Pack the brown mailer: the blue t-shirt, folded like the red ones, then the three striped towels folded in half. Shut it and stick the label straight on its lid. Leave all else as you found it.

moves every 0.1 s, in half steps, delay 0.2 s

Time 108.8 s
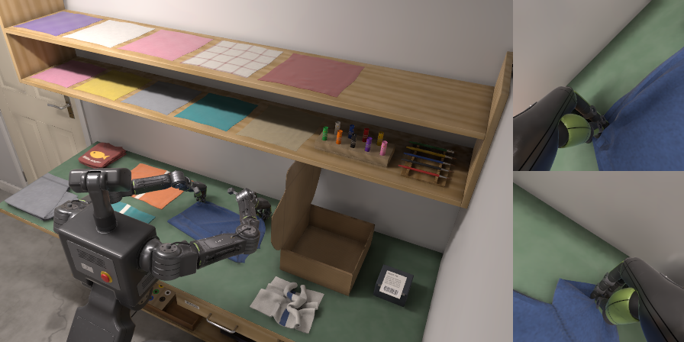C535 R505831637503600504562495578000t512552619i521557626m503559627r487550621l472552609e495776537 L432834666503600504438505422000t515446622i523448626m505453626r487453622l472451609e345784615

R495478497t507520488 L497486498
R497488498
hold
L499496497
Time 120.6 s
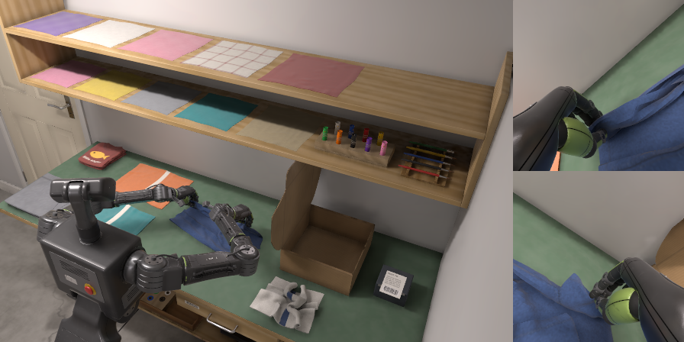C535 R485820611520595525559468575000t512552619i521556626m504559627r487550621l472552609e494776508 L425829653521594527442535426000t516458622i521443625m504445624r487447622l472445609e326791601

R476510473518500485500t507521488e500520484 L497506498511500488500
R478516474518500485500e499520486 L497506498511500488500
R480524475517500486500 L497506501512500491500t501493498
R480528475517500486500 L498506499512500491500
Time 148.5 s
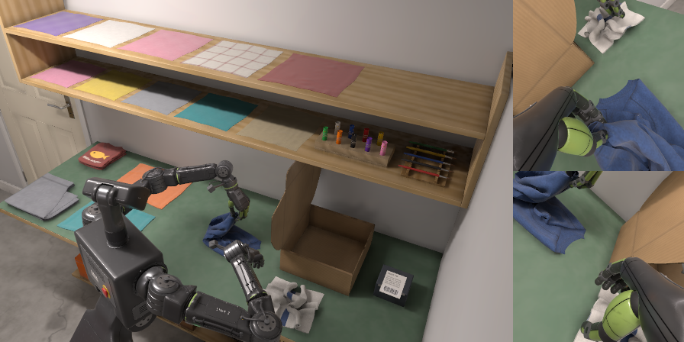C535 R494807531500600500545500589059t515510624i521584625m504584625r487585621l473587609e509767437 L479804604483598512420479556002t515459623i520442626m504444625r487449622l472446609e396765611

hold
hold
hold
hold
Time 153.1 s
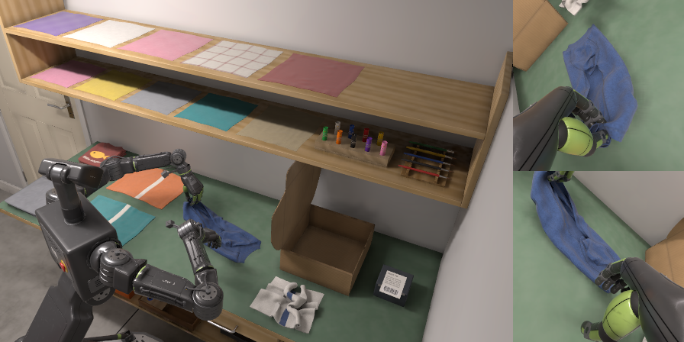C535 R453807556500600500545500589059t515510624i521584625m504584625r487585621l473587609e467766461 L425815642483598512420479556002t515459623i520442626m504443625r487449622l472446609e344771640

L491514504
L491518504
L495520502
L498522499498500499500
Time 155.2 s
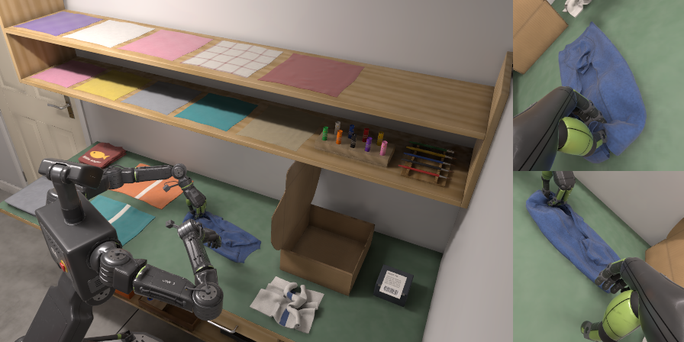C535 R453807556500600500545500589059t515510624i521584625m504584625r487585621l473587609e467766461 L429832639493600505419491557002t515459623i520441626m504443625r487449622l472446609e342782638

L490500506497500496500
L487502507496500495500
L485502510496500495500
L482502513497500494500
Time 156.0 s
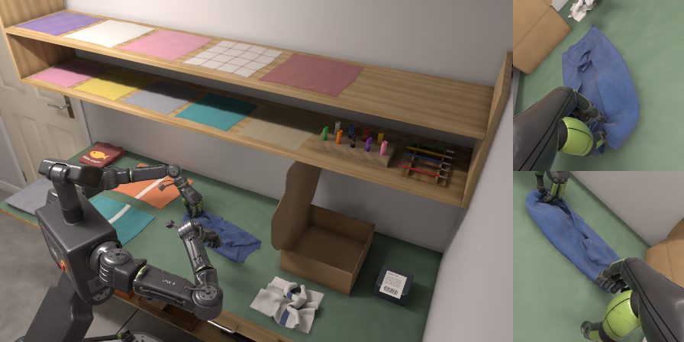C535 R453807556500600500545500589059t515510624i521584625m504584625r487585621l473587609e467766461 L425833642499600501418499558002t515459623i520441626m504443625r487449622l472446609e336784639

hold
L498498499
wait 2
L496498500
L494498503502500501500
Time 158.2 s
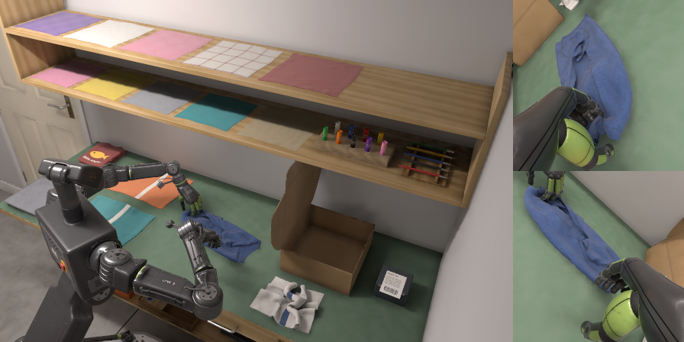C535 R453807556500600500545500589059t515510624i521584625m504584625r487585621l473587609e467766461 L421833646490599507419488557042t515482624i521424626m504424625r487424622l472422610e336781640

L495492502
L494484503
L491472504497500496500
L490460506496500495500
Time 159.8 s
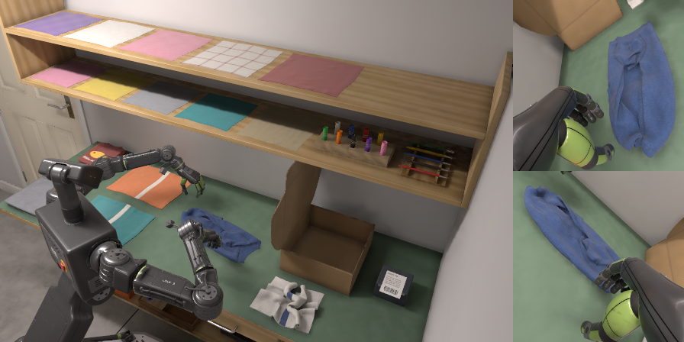C535 R453807556500600500545500589059t515510624i521584625m504584625r487585621l473587609e467766461 L427810650500600499402500521042t515482624i521424626m504424625r487424622l472422610e332773643

L498498499
hold
B500499500
B502493502
B506481506
B511467510
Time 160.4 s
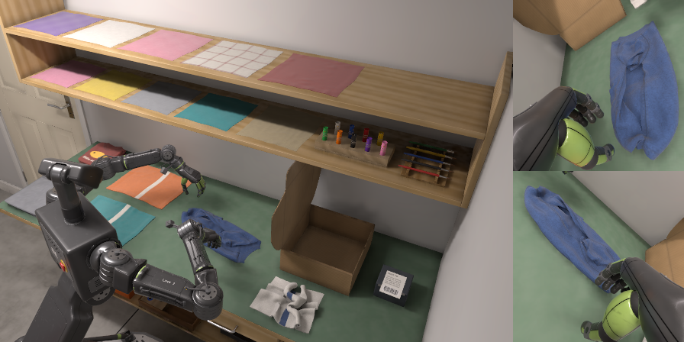C535 R453807556500600500545500589059t515510624i521584625m504584625r487585621l473587609e468766461 L427810650500600500402500521042t515482624i521424626m504424625r487424622l472422610e333773642

B514455513
B516448515
B517445516
B517447515
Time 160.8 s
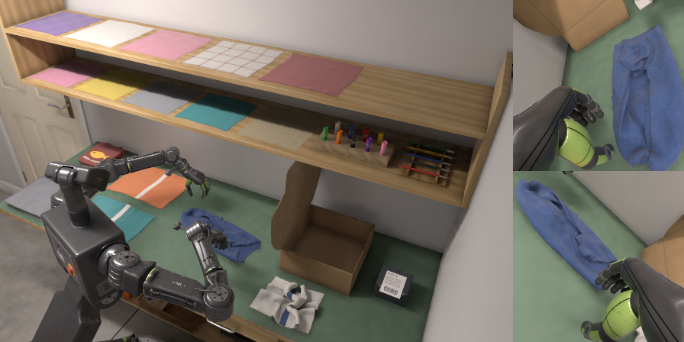C535 R466807552500600500542500591059t515510624i521584625m504584625r487585621l473587609e486766455 L437810645500600500402500518042t515482624i521424626m504424625r487424622l472422610e346773632

B515453514
B512463511
B508474508
B504487504
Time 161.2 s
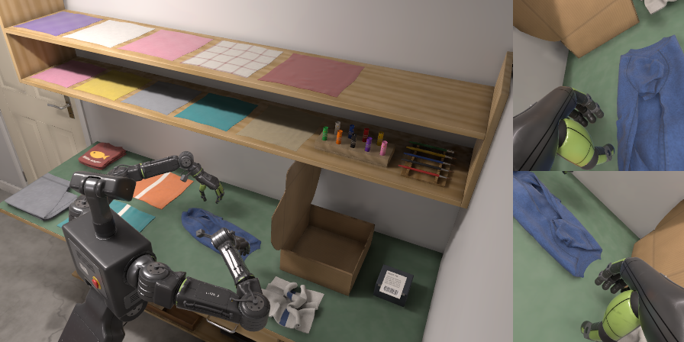C535 R485807545500600500538500592059t515510624i521584625m504584625r487585621l473587609e508766452 L453809637499600500401499514042t515482624i521424626m504424625r487424622l472422610e359773622

hold
hold
hold
hold
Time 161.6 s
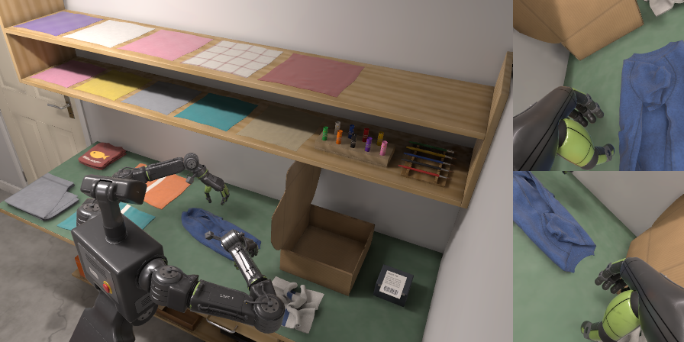C535 R488807544500600500537500593059t515510624i521584625m504584625r487585621l473587609e511766452 L455809636500600500401500513042t515482624i521424626m504424625r487424622l472422610e361773620

hold
hold
hold
hold
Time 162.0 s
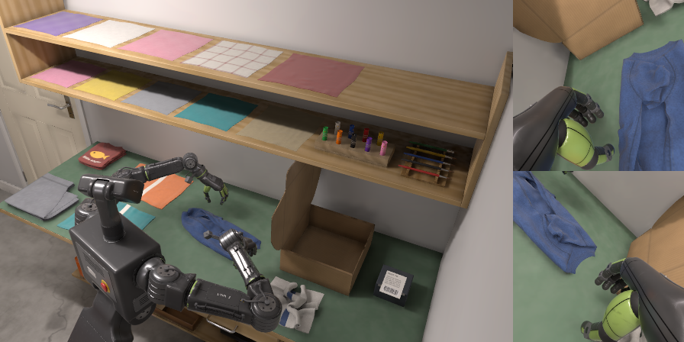C535 R489807544500600500537500593059t515510624i521584625m504584625r487585621l473587609e511766451 L455810636500600500401500513042t515482624i521424626m504424625r487424622l472422610e361773620

R494498506500498500500 L507498492
R494498515500496500500t500501500i500499500m500499500r500499500l500499500 L520498481i500501500m500501500r500501500l500501500
R493500526503492499500 L539498467500498500500
R490500538503488499500t500502500m501500500r500497500l500497500 L553498454500496500500t500499500
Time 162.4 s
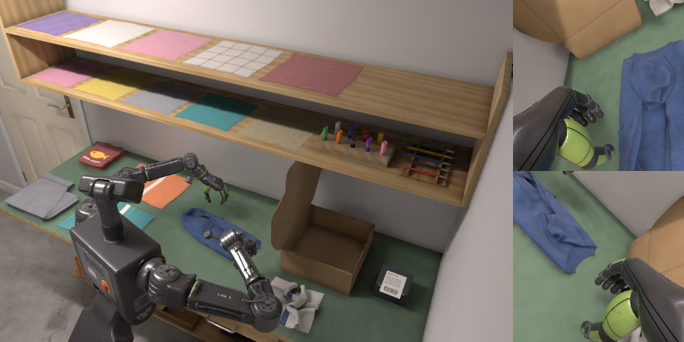C535 R488807546500600500536500593059t515510624i521584625m504584625r487585621l473587609e511767453 L456810635500600500401500513042t515482624i521424626m504424625r487424622l472422610e363773620

R486502545503484499500t500507500i500497500m500499500 L565500445500496500500
R485504551504482500500t500503500i500497500m500496500r500497500l500497500 L570500440500496500500i500501500
R484508549504482500500t501510500i500495500m500497500 L567502441501496498500
R485508547504482500500t500501500i500497500m500496500r500497500l500498500 L564502442501496498500t500499500i500501500r500501500l500501500e559496480
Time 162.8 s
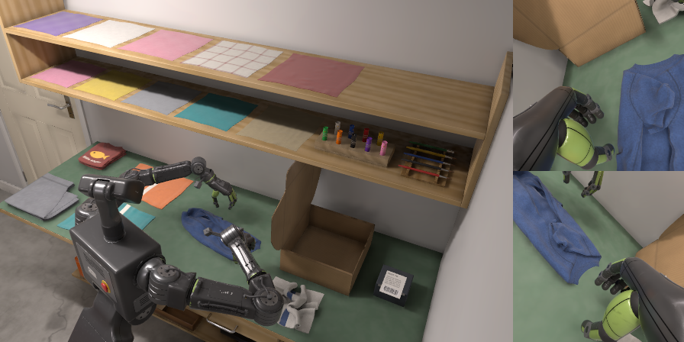C535 R486808554500600502527498596054t515514624i521582625m504583625r487582621l473584609e512769461 L469810625499600499401499510041t515481624i521425626m504425625r487425622l472423610e375773617

R486510542503482499500t500507500i500496500m500498500 L559504448500496500500m500501500e556494478
R488510539504482500500t500498500i500498500m500497500r500497500l500498500 L556504453500496500500i500501500e555496476
R488512534504482500500t500504500i500497500m500499500 L549508456501494498500
R489514533504482500500t500498500i500499500r500497500l500497500 L546510459t500499500l500501500
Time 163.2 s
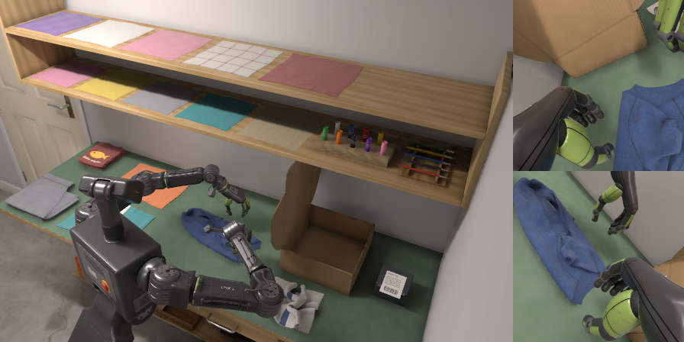C535 R483810564500600504514496599044t515519624i521577625m504579625r487579621l473581609e512771469 L483811614499600500400499507039t516481624i521426626m504426625r487425622l472423610e387772613

R489516528504480500500t500504500i500498500m500499500 L539510462498496499500
R491518525503482499500t500499500m500496500r500497500l500497500 L534512468498496499500i500501500r500501500
R491518520504482497500t500505499i500496499m500498499 L529514473501496498500t499499500i500500499m500501500
R493518517505482498500t500501500i500498500m500496500r500497500l500497500 L524514477501496498500i500501500
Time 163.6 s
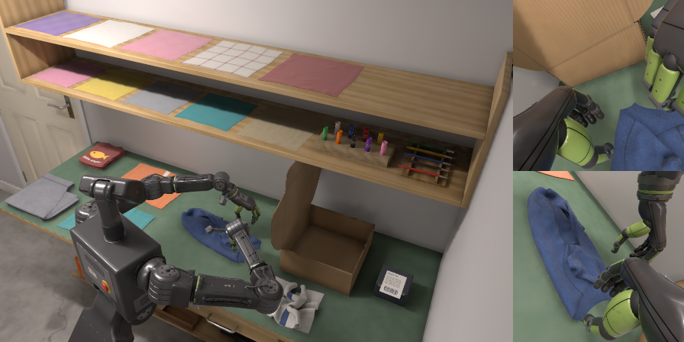C535 R481814571499600507499493600041t515520624i521575625m504578625r487576621l473578609e512774473 L494814606500600499400500504038t516480624i521427626m504426625r487426622l472424610e396773608

R494518510504482500500t500507499i500496499m500499499 L519514483500496500500i500499500
R496520507504482500500t500499501i500499501m500497501 L515516485500494500500t500499500r500501500l500501500
R496524503503486499500t500505500i500497500m500499500 L508518490i500501500
R497528501t500497501i500501501m500498501 L503522495501496498500i500501500
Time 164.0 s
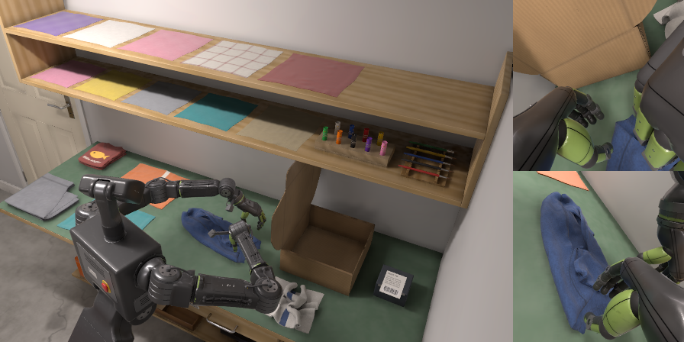C535 R480818575499600509486491599034t515524624i521572625m504574625r487573621l473575609e511776474 L499818602500600500400500501037t515479624i521427625m504427625r487426622l472424610e400775604

R496530500500498500500i500501500m500499500e498508499 L499530497
R497528498 L498538499
R498520499 L497532501
R498514499 L498520499
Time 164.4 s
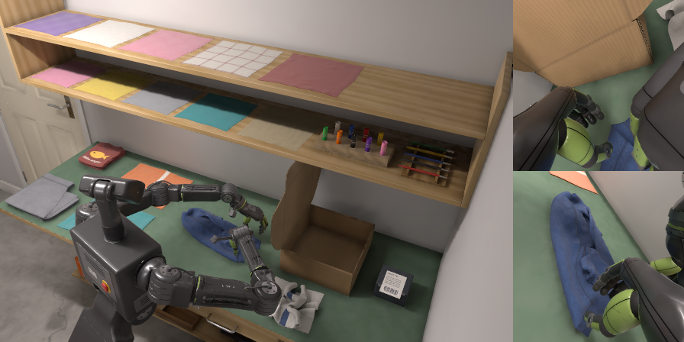C535 R480825575498599510481490598034t515523625i521572626m504572626r487573621l473575609e511778474 L500824601500600500400500498036t515479624i521428625m504427625r487427622l472425610e401778603

L497508498
hold
hold
hold
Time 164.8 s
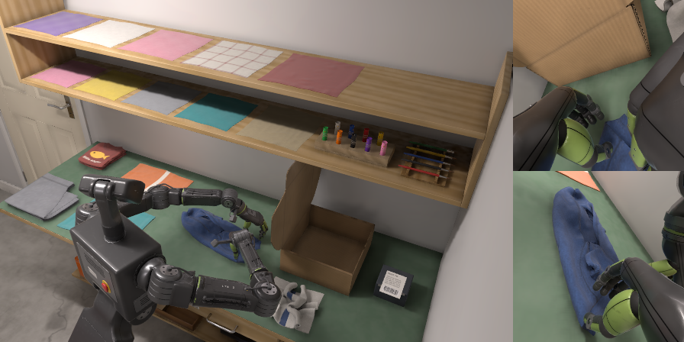C535 R480827575498599510481490598035t515522625i521572625m504572625r487573621l473575609e510779474 L500828601500600500400500498036t515479624i521428625m504427625r487427622l472425610e401780602

hold
hold
L497496501
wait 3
R498500499 L498500499
R498504499 L498502499
R499510497 L498510499
R497514496 L498516499
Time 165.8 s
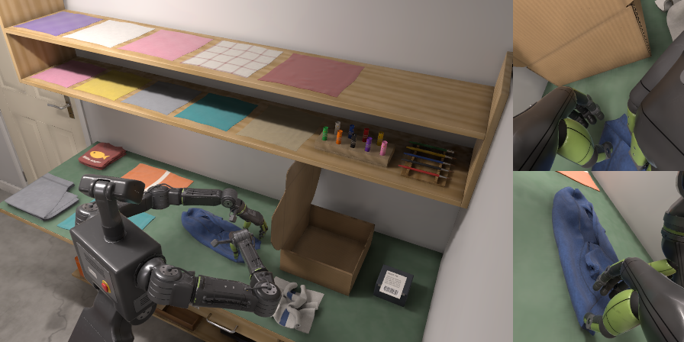C535 R481828575498599510481490598035t515522625i521572625m504572625r487573621l473575609e510779474 L501828601500600500400500498036t515479624i521428625m504427625r487427622l472425610e401780602

R500518496 L498520499
R500520496 L498520499
R500520496 L500520500
R500516496 L500516500e506502494
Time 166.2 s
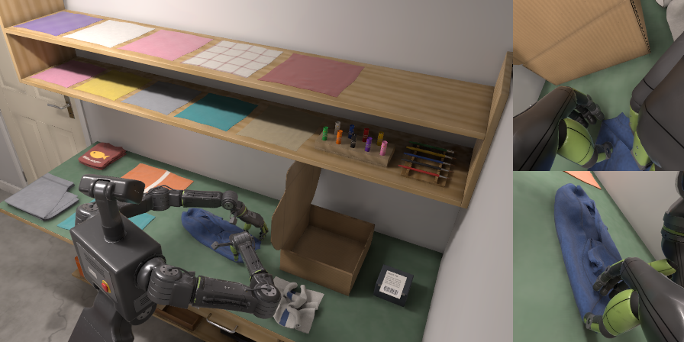C535 R481831574498599510481490598035t515522625i521572625m504572625r487573621l473575609e510781473 L501832601500600500400500498036t515479624i521428625m504427625r487427622l472425610e401782601

R499512497 L498512499
R497506498 L498506499
R497506498t499499500
Rt500501500i500499500r500496500l500496500 Lr500504500l500504500
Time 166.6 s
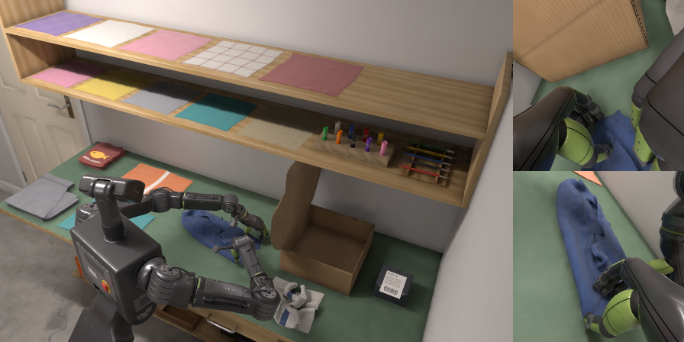C535 R482834574498599510481489598035t516522625i521572625m504572625r487573621l473575609e510782472 L501836601500600500400500498036t515479624i521428625m504427625r487427622l472425610e402782600

R497506501t500505499i500497499m500498499r500493500l500493500 L496502500t501493499i500504500m500502500r500506500l500506500
R499506502502500501500t501510498i500495499m500497499 Lt502486497i500507499m500504499
R498506503t501516497i500492499m500496499 L495502502498500499500t502482496i500509498m501505499
Rt501518496i500493499m500496499 L495502502t502484496i500508498m501505499r500502500l500503500
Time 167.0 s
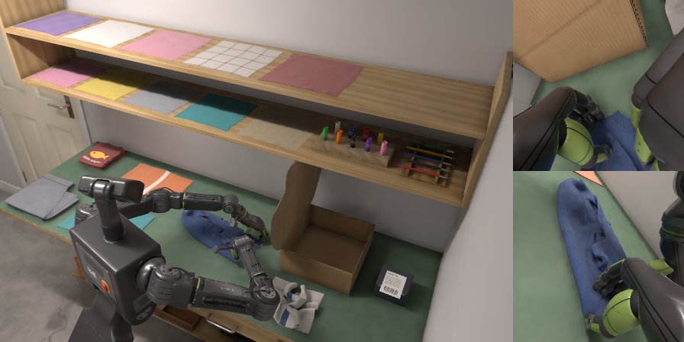C535 R481834574498599510481490598033t515523624i521571625m504571625r487568621l473570609e510782472 L501836601500600501400500498033t514477624i521430625m504428625r487432622l472429610e402782600

R495506504i500494499m500496499r500499500l500499500 L495500502m500504499r500503500l500503500
R495504504503500499500t501510497i500495499m500496500r500497500l500497500 L494498499501500498500t500494499i500504500m500504500r500503500l500504500
Rt501506498i500495499m500496500l500496500 L494496499i500503500m500504500r500503500
R496500500502500501500r500497500 L494496499t500496500i500503500r500503500l501503500
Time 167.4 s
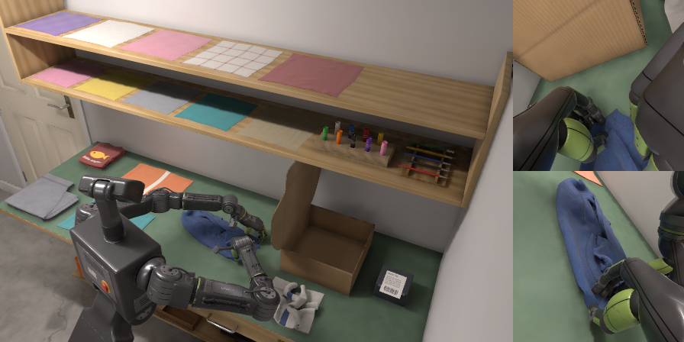C535 R482835575498599511481489598011t516538621i521563624m504566624r487566621l473568609e509783473 L500836601500600500400500498009t516460620i521439623m504434624r487435622l472433610e401783601

R496502503t500504500i500496500m500497500r500497500l500497500 L494498499t500496499i500504499m500504499r500504500l501504500
R496502503502500501500t500504500 L494498499499500497500r500504500
Rt500504499i500496499m500498500r500498500l500498500 L493498501t501496499i499504499m500504499l500503500
R496502503t500506498i500495499m500497500r500497500l500497500 Li499503500m500502500r500502500
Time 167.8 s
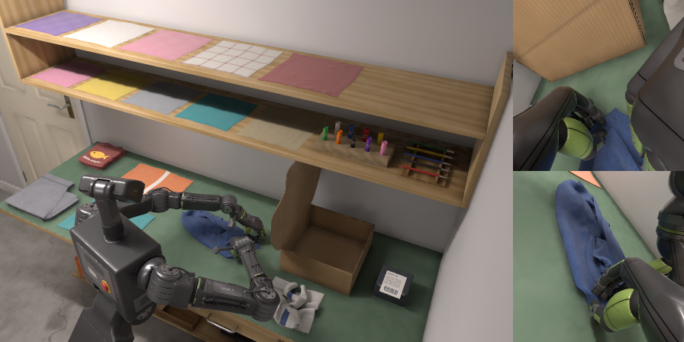C535 R481835575498599513481487597005t516541621i521560624m504563624r487562621l473564609e509783472 L500836601501600500400501498002t516457620i521442623m504438624r487439622l473437610e400783601

Rt500505499i500496499 Lt500498500l500502500
Rt500503499 Lt500499500i500502500r500502500
Rt500502500r500498500l500498500 Lt500502501i500501500r500502500l500502500
Rt500500501i500499500 Lt500503502i500500501m500501501r500502500
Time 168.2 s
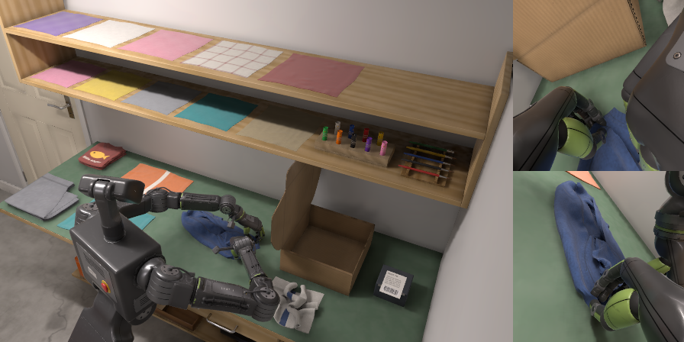C535 R481835576498599514481486597003t516542621i521559624m504560624r487558621l472560609e509783473 L499836601502600500400502498001t516458621i520443624m504440624r487443622l473441610e399784602

R497502498500500500500t500498501i500500501m500500501 Lt500505502i500499501m500500501
R497502501502500501500t500494502i500503501m500503501r500503501l500503500 Lt500505502r500501500l500501500
R496502503506500501500t499486502i500509501m500508501r500510501l500508500 Lm500501500r500502500l500502500
R495502504506500501500t499481503i500513501m500512501r501509500l500514500
R496502503506500501500t499481502i500512501r500512499 Lt500504501
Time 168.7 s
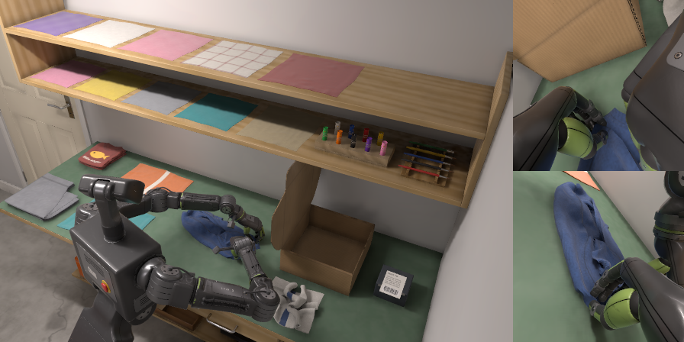C535 R481835576497599516481484597008t516538622i521561625m504563625r487561622l472562610e509784472 L499836601502600500400502498004t516460623i520442625m504440625r487444622l472442610e399784602

R498500503506500501500t500483501l500508500
R498500503506500501500t500484501
R496502503506500501500t500485501i500500499
R497502501t499487501
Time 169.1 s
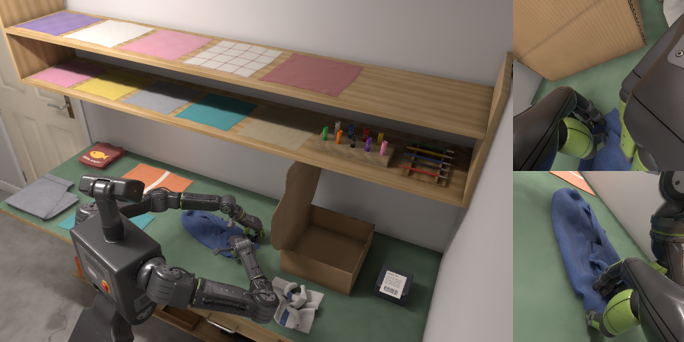C535 R481834578496598521481479596032t515525623i521573626m504572626r487572621l472574610e509785471 L499836601502600500400502498005t516461623i520442625m504441625r487445622l472443610e399783602

R497504501492500498500
R497504501480500496500t499489501 Lt499503501
R497506501475500495500t500499501m500499500r500494500l500495500
R497506501478500495500t500508499i500497500m500497499
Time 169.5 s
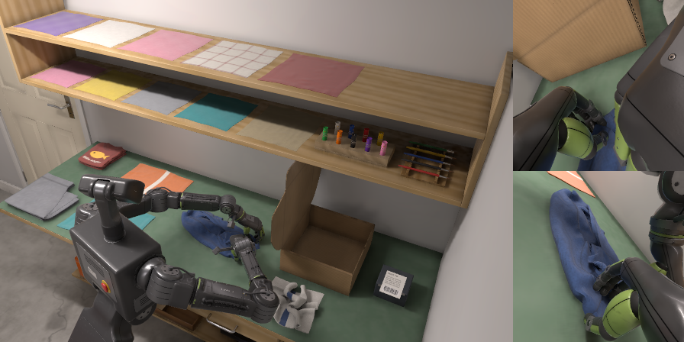C535 R481834578497599516481484597038t515519624i521572625m504572626r487573621l472575610e509784474 L499836601502600500400502498005t516462623i520442625m504441625r487445622l472443610e399783602

R497504501486500497500t501516498i500494500m500496499
Rt501518497i500493499m500495499
Rt501514497i500493499m500495499r500499500l500498500 Li501499500
R498502495i500493499m500495499r500497500l500496500
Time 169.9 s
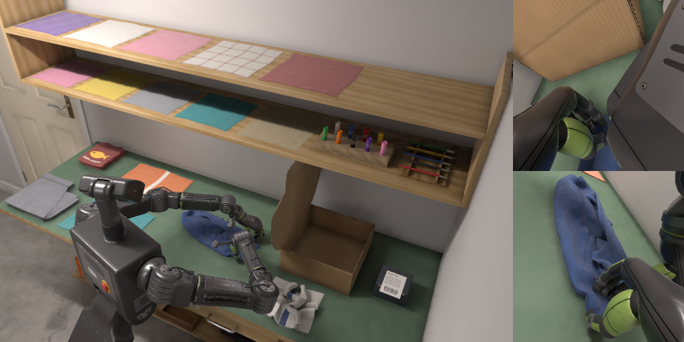C535 R481835578499600506481494598022t516531622i521568625m504569625r487567621l472570610e509782479 L499836601502600500400502499005t515462623i520442625m504441625r487445622l472443610e399783602

Rt500502500i500496500m500496500r500496500l500495500
Rt500499501m500497500r500496500
R497502496t499497502r500497500l501497500
R498504495500500500500t500499501i500497500m500498500r500497500l501497500
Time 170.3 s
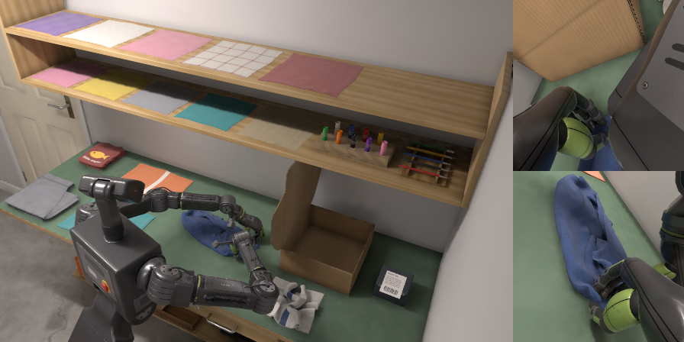C535 R481835578499600506481494598012t516537621i521565625m504565624r487563621l472565610e509782479 L499836601502600500400502498006t515462623i521441625m504441625r487445622l472443610e399783602

Rm500498500
Rt500502499i500496499m500497500r500498500l500498500
R498504495t500505498i499493498m500496499r500498500l500498500
Rt500507498
